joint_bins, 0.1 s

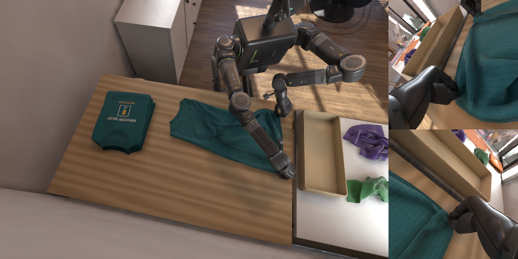R joints 91 6 -87 27 108 -67 -52, 679 -70 20, -6 -13 -99, 38 91 -14, 0, tips 14 40 124, 22 51 126, 3 49 127, -13 47 121, -27 49 109. L joints 111 12 -117 129 62 -92 143, 370 50 16, -1 0 -100, -92 -39 2, 0, tips 15 -38 125, 21 -53 126, 4 -52 126, -13 -55 121, -27 -53 110. Torso joints 210. Base. Camera 805 -544 1070, -39 8 -92, 22 97 -1

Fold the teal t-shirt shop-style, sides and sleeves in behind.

128 128 128 128 128 128 128 0 128 128 128 128 128 128 128 128 128 128 128 128 128 128 128 128 128 128 128 128 128 128 0 128 127 127 128 128 128 128 129 127 128 129 128 128 128 128 128 128 128 128
